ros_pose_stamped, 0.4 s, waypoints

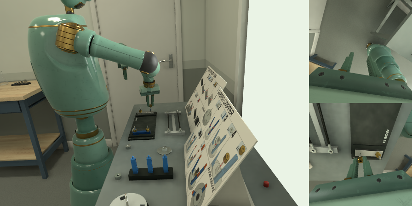R 386 19 76, 1 17 -99, -100 1 -1, 15. L 301 422 172, 0 0 -100, 0 -100 0, 40. Base. Camera 126 -1168 508, 22 92 -33, 96 -26 -8
right_pose: {position: {x: 0.3856, y: 0.0194, z: 0.0756}, orientation: {x: -0.699, y: 0.709, z: 0.059, w: 0.064}}
right_gripper: {position: 0.0149}
left_pose: {position: {x: 0.3007, y: 0.4221, z: 0.1724}, orientation: {x: -1.000, y: 0.001, z: -0.001, w: 0.001}}
left_gripper: {position: 0.0402}
base: {forward: 0.0000, left: 0.0000, turn_left: 0.000}

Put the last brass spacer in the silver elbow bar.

right_pose: {position: {x: 0.3846, y: 0.0198, z: 0.0646}, orientation: {x: -0.700, y: 0.709, z: 0.059, w: 0.064}}
right_gripper: {position: 0.0000}
left_pose: {position: {x: 0.3007, y: 0.4221, z: 0.1723}, orientation: {x: -1.000, y: 0.001, z: -0.002, w: 0.001}}
